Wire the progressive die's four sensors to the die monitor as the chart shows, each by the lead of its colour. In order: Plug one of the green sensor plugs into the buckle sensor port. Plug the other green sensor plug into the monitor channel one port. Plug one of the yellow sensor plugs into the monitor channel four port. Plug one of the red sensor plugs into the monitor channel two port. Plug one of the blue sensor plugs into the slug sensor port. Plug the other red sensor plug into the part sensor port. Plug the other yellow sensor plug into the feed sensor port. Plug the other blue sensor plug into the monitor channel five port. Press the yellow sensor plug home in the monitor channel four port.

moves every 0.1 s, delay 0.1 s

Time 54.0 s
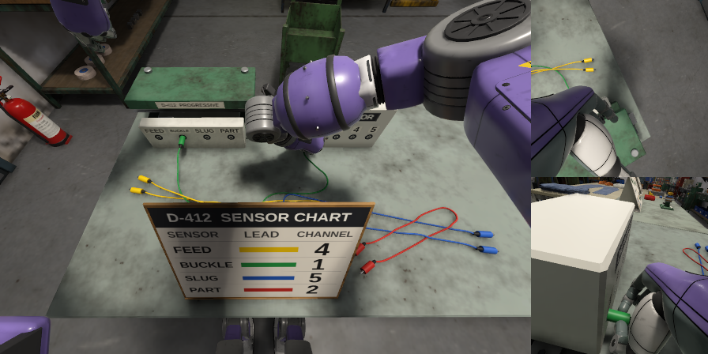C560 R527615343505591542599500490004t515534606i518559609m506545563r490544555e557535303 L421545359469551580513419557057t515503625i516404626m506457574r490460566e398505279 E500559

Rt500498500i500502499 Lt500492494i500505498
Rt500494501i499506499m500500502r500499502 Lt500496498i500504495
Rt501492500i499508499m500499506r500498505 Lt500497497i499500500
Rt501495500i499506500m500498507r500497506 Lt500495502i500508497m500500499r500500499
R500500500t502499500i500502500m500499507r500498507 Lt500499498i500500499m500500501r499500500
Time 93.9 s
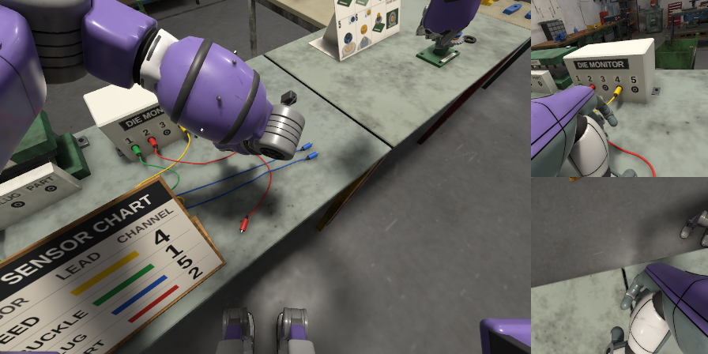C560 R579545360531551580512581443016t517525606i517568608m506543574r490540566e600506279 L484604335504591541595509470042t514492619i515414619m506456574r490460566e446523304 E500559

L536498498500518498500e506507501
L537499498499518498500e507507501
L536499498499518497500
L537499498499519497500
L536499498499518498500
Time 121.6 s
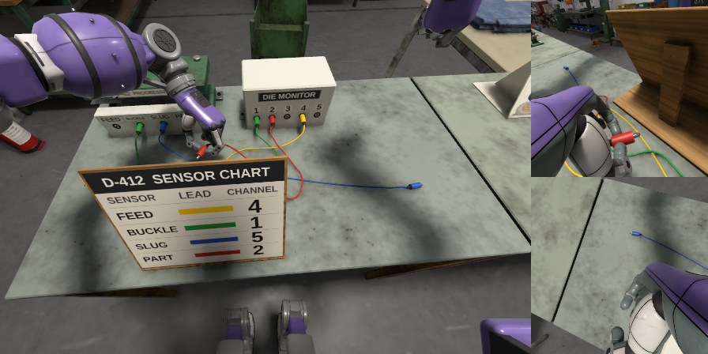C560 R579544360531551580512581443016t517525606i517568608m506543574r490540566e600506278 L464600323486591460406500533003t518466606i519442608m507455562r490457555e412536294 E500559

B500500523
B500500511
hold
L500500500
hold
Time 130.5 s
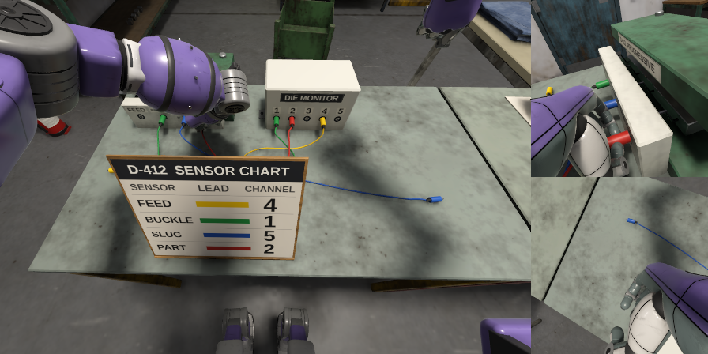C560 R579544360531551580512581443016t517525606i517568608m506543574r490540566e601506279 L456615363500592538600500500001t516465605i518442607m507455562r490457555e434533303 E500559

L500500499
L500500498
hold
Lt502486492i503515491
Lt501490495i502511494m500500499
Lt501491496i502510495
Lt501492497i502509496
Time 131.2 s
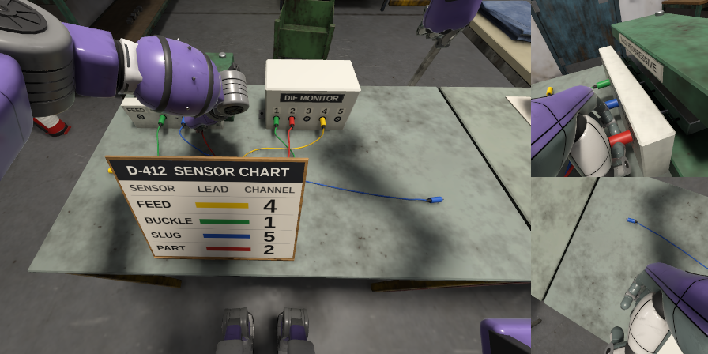C560 R579544360531551580512581443016t517525606i517568608m506543574r490540566e601506279 L456615362501592538600500499002t517465605i518442608m507455562r490457555e434532302 E500559

Lt501497499i501504499m500500501
L500500499t500501500i500500499m500500501
Li499499499
Lt500502500i500499499
Lt500503500i500499499
Lt500506501i500494499m500501502r500501502
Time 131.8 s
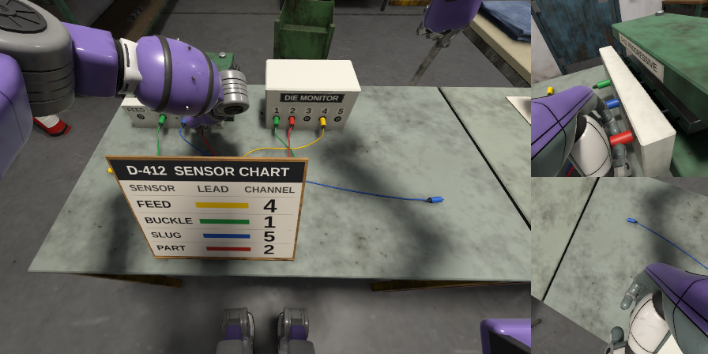C560 R579544360531551580512581443016t517525606i517568608m506543574r490540566e600506279 L456615362501592538600500499005t517467606i518440608m507455563r490457555e434532302 E500559

Lt500507500i499492499m500501505r500501505
Lt500503500i499494500m500501506r500501506
Li499498501m500500506r500501505
L500498499m500500506r500501505
L500489495m500501505r500501504
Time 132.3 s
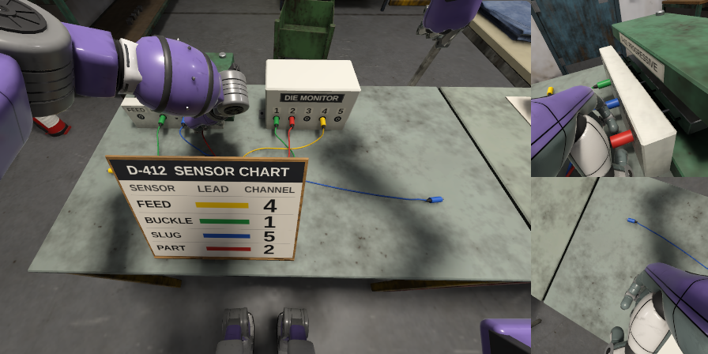C560 R579544360531551580512581443016t517525606i517568608m506543574r490540566e600506279 L456615362501592538600500499014t517473606i518432608m507456569r490458561e434532302 E500559

L500479491500499500500t500502500i500499499r500501503
L498470487500494500500r500501502
L496468485500489500500i500499500
L495472486500485500500
L494476487500482500500m500500501
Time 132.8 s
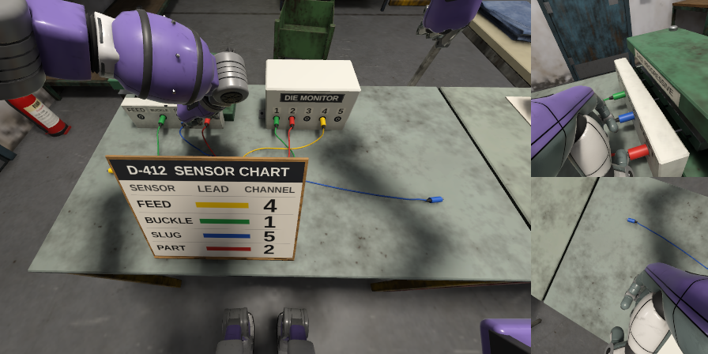C560 R579544360531551580512581443016t517525606i517568608m506543574r490540566e601506279 L455603356498592539600500507015t517475606i517432607m507457574r490460566e430525302 E500559

L493478488500481500500
L493478488500482501500
L494479488500482501500
L494479489500481500500e505486500
L493479489500481500500e506480499
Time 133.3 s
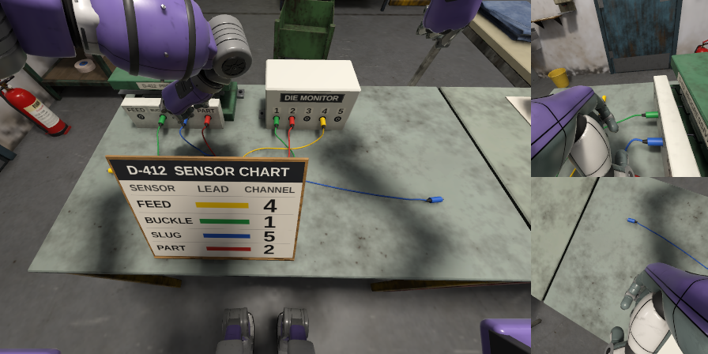C560 R579544360531551580512581443016t517525606i517568608m506543574r490540566e601506279 L451591349485592536592500540016t517475606i517431608m507457574r490460566e429520301 E500559

L492479488500482501500e504481498
L491480489500482501500e502483497
L489481489500481500500e498488497
L485483490500482500500
L480485491500482501500
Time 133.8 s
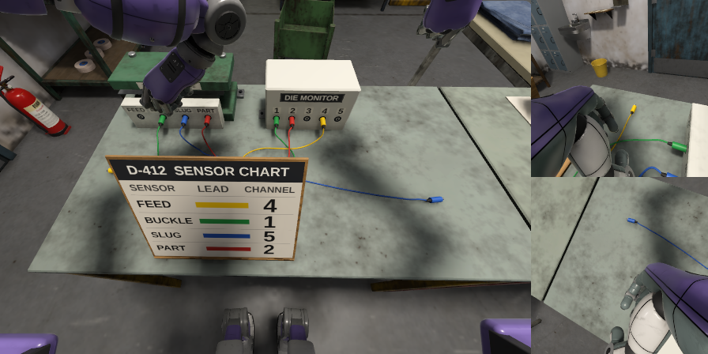C560 R579544360531551580512581443016t517525606i517568608m506543574r490540566e600506279 L446579343472591530572499569016t517475606i517431608m507457574r490460566e430511299 E500559

L473488491500482501500
L466492492500482500500
L460499492500482500500
L456507492500482501500
L459519490500482501500
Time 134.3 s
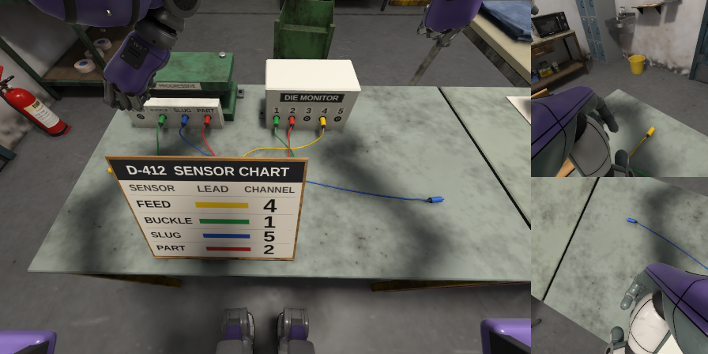C560 R579544360531551580512581443016t517525606i517568608m506543574r490540566e600506279 L430574338464591519545499589016t517475606i517431608m507457574r490460566e420510296 E500559

L463529487500482501500
L471538484500483500500
L477543483500484500500
L482544484500486501500
L483544486500488501500
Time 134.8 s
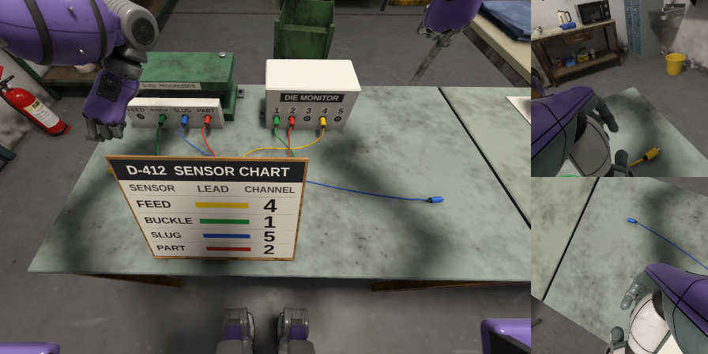C560 R579544360531551580512581443016t517525606i517568608m506543574r490540566e601506279 L411591330459591506514500599016t517475606i517431608m507457574r490460566e410520292 E500559

L484539490500491500500
L486531495500494500500
L489524498500497500500
L493518500500498500500
L496510500
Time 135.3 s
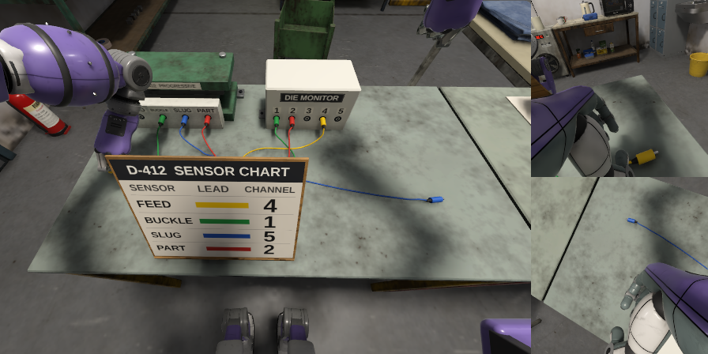C560 R579544360531551580512581443016t517525606i517568608m506543574r490540566e601506278 L403610325458591499498500600016t517475606i517431608m507457574r490460566e408532292 E500559

hold
hold
hold
L496508500
L492515501501500499500
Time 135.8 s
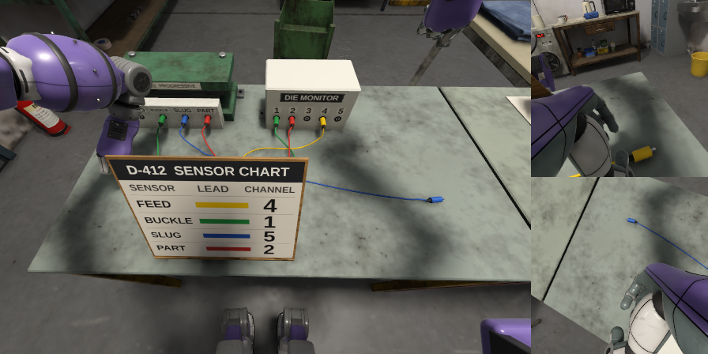C560 R579544360531551580512581443016t517525606i517568608m506543574r490540566e600506279 L402613325458591499497500600016t517475606i517431608m507457574r490460566e409534292 E500559

L491520500
L490520500
L492517500
L494513500
L495511500
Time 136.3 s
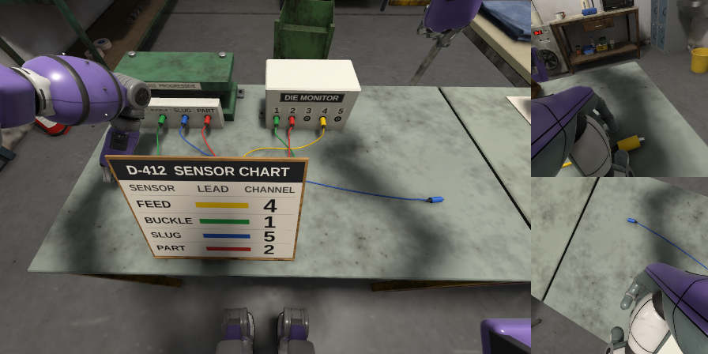C560 R579544360531551580512581443016t517525606i517568608m506543574r490540566e600506279 L397623325458591499497500600016t517475606i517431608m507457574r490460566e410541292 E500559

L496509500
L498505500
hold
hold
Lt500498500i500502500
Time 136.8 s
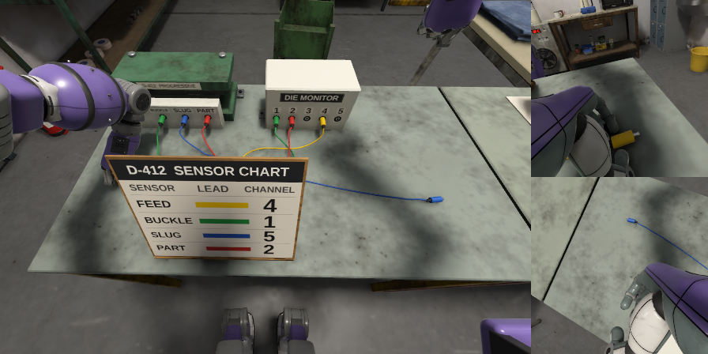C560 R579544360531551580512581443016t517525606i517568608m506543574r490540566e600506279 L396625325458591499497500600016t517475606i518432607m507457574r490460566e411542292 E500559

Lt500495500i500505500
hold
Li500505501
Li500504501
Lt500498501i501505501
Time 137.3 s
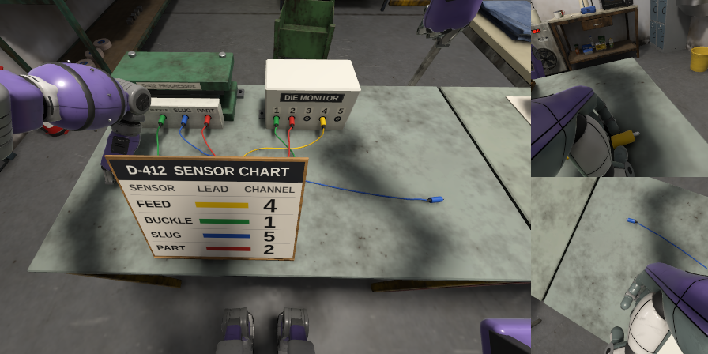C560 R579544360531551580512581443016t517525606i517568608m506543574r490540566e600506279 L396625325458591499497500600008t517470606i518437608m507457574r490460566e411542292 E500559

Lt500498500i501505500
Lt500497500i500505500
Lt500499500i500501500
Lt501494497i501506496m500500498r500500499
Lt502486493i503513492m500500497r500500497
Lt502481490i504517489m500500497
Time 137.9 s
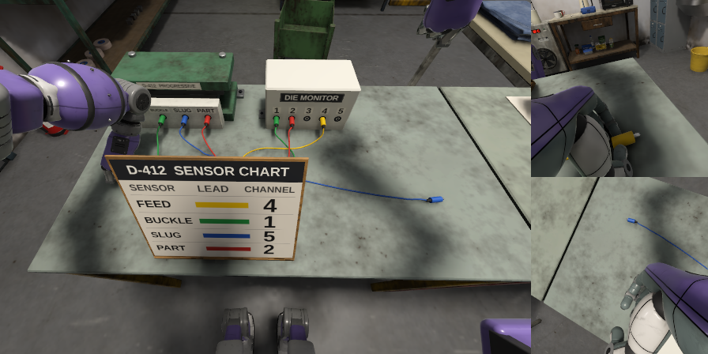C560 R579544360531551580512581443016t517525606i517568608m506543574r490540566e600506279 L396625325458591499497500600004t518468606i518442608m507457574r490460566e411542292 E500559

Lt501487494i503513493m500500497r500500497
Lt501489495i502512494m500500497r500500497
Lt501493497i502508497m500500497
Lt501491496i502510495m500500497r500500497
Lt500492496m500500497r500499497
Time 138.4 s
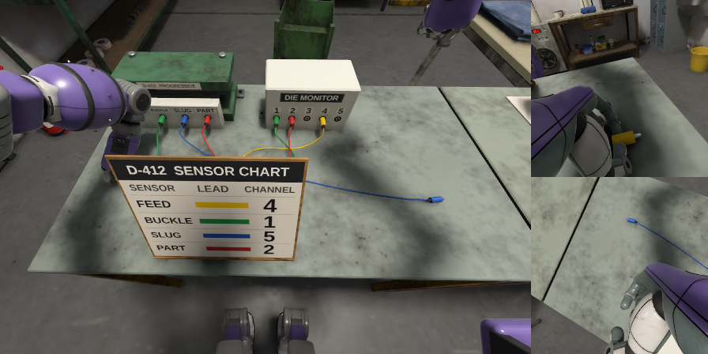C560 R579544360531551580512581443016t517525606i517568608m506543574r490540566e600506279 L396625325458591499497500600002t518466606i522442608m507457569r490460561e411542292 E500559

L499499500t501489494i500513492m500500497
L499491500t502487493i501515491m500500497r500499498
L500481501i501514492m500500497r500499498
L501470501500504500500t501492496i500509495
L501465501500509500500t501493497i502509496m500499498r500499498
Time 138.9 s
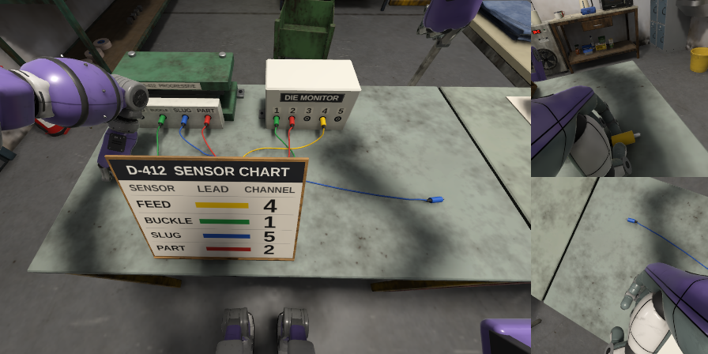C560 R579544360531551580512581443016t517525606i517568608m506543574r490540566e601506278 L396620325458591500498499600001t518466606i518443608m507457564r490458557e408537291 E500559

L501468503500514500500t501492496i502510495r500499499e490472495
L502477504499516499500t501490494i502512493m500498499
L502480504499518499500t501487493i502514491
L502481504500518500500t501488494i503513492
L502482505500518500500t501492496i502510495r499499500
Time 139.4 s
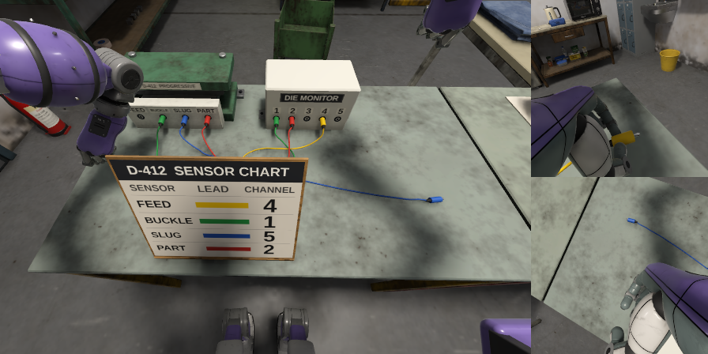C560 R579544360531551580512581443016t517525606i517568608m506543574r490540566e600506279 L397606327460591510523500597002t518466606i518442608m507455562r490457556e403527288 E500559

L502484506499517500500t501493496i500509495
L503485508499518500500
L504487510500518499500
L505491511500517499500
L505494513500518500500
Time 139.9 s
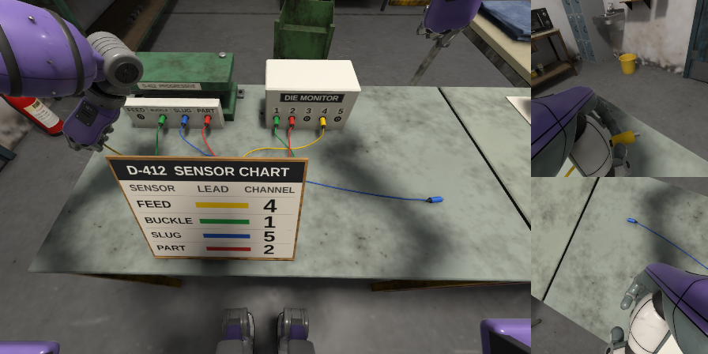C560 R579544360531551580512581443016t517525606i517568608m506543574r490540566e600506279 L399597332468592523557499582003t518466606i518442608m507455562r489456556e400519285 E500559

L506498515500518500500
L507502516500518500500
L506505515499518500500e498506499
L505508513499518499500
L503512510500518499500t500492496i502510494e494509496
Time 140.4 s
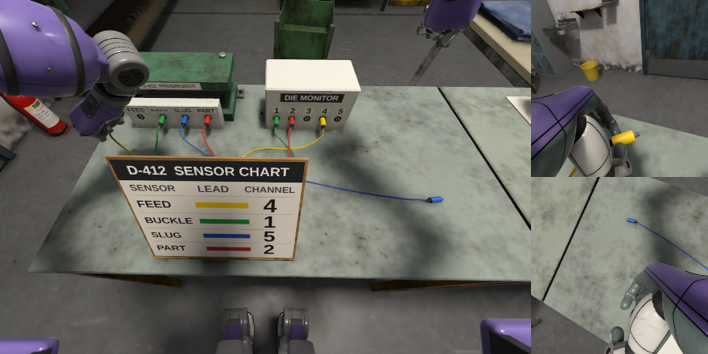C560 R579544360531551580512581443016t517525606i517568608m506543574r490540566e600506279 L403598341478592532582500558003t518466606i518442608m507455562r489456556e400520285 E500559

L503515509500518500500t500493497i502510495e492512494
L503517508500518500500t500491496i502511494e491515493
L502518509500518500500t501492496i502510494e491514492
L501519512500517499500e496513497
L501519516500515499500t501490495i502512493
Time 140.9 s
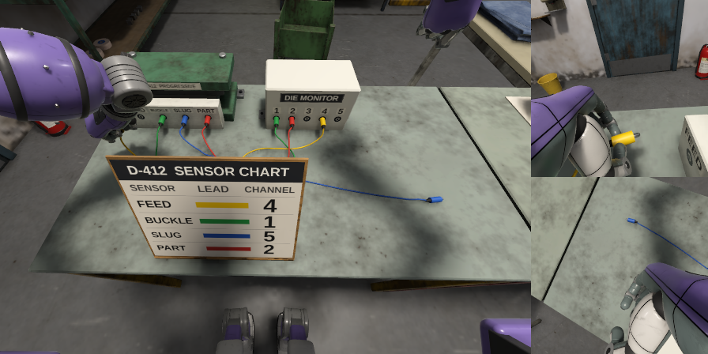C560 R579545360531551580512581443016t517525606i517568608m506543574r490540566e600506279 L405606345488593536595500530003t518466606i518442608m507455562r489456556e397526283 E500559

L500517518500513500500t501488494i503514492
L500512518500510500500t501486492i503515490
L500510515500507500500t502484491i504517489
L500507512501505500500t502482490i504518488
L500504507t502484491i503517489
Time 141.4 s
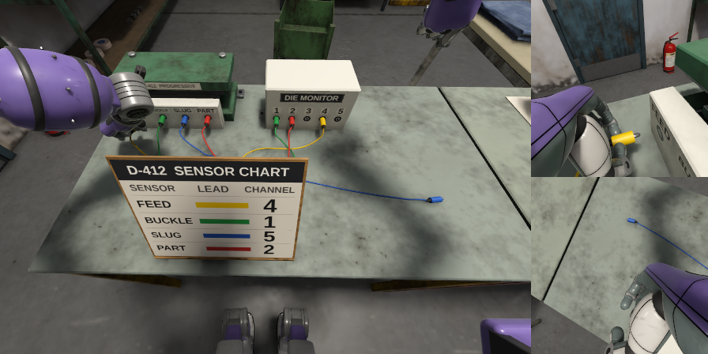C560 R579544360531551580512581443016t517525606i517568608m506543574r490540566e601506279 L405614354497593537600500509002t518466606i519443608m507455562r489456556e399530285 E500559

Lt501488494i502513492r500500499
Lt501493497i502509496m500500499
Li500509495
Lm499500500
Lm500500501r500500501
